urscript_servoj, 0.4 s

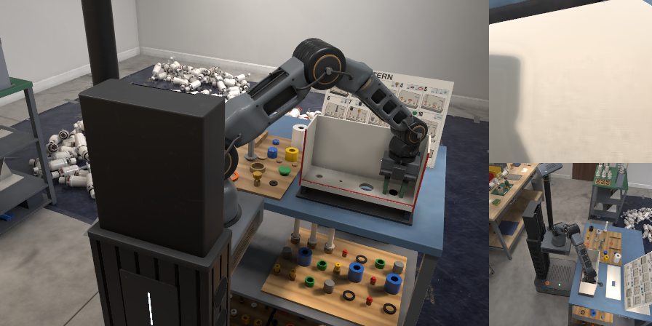R joints 53 46 84 0 51 -51, 380 -424 67, -1 0 -100, -2 -100 0, 34. Torso joints 483. Base. Camera -730 -365 701, 83 29 -48, 35 -94 3
servoj([0.9224, 0.7954, 1.4611, -0.0081, 0.8909, -0.8937])
rq_move(163)
set_torso([0.483])
set_base([0.000, 0.000, 0.0000])

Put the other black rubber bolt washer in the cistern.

servoj([0.9206, 0.7438, 1.4793, -0.0079, 0.9238, -0.8833])
set_base([0.000, 0.000, -0.0002])
